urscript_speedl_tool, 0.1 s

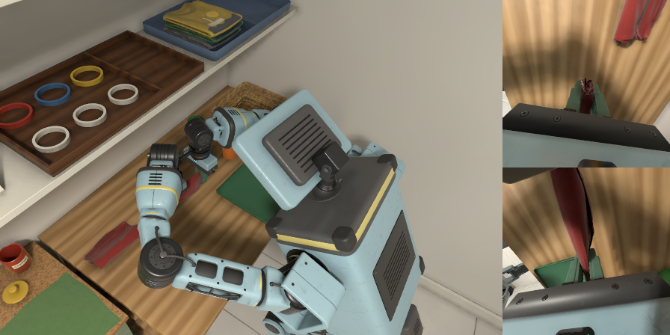R -108 913 767, 1 100 -1, -77 1 64, 12. L -195 913 667, 0 100 0, -78 0 63, 18. Base. Camera 1867, 5 74 67, 100 -7 0

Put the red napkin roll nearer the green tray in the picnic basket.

speedl(in_tool([0.000, 0.000, 0.000, 0.00, 0.00, 0.00]), a=5) # right
rq_move(233) # right
speedl(in_tool([0.000, 0.000, 0.000, 0.00, 0.00, 0.00]), a=5) # left
rq_move(218) # left
set_base([0.006, -0.006, -0.10])
